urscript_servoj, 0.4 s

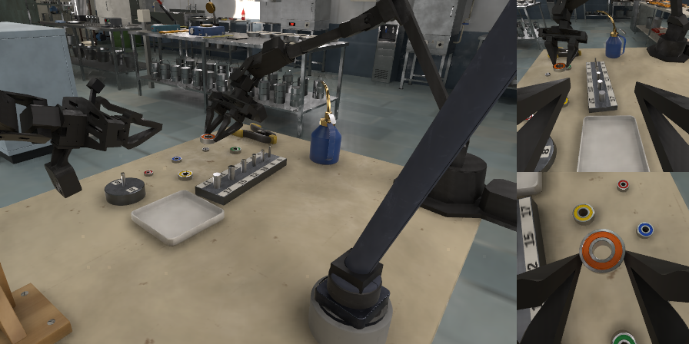R joints 18 32 81 45 58 87, 530 -187 74, 4 65 -76, 100 -2 3, 39. L joints 35 12 110 97 50 58, 380 61 194, 6 -96 -27, -100 -5 -4, 59. Camera -163 322 383, 65 -63 -43, -69 -73 2
servoj([0.3160, 0.5653, 1.4174, 0.7888, 1.0195, 1.5155]) # right
rq_move(105) # right
servoj([0.6052, 0.2119, 1.9207, 1.6884, 0.8695, 1.0147]) # left
rq_move(25) # left

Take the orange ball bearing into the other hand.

servoj([0.4889, 0.3305, 1.6740, 0.7560, 0.7360, 1.5738]) # right
rq_move(122) # right
servoj([0.6922, 0.2948, 1.6858, 1.2800, 0.7073, 1.2880]) # left
rq_move(42) # left
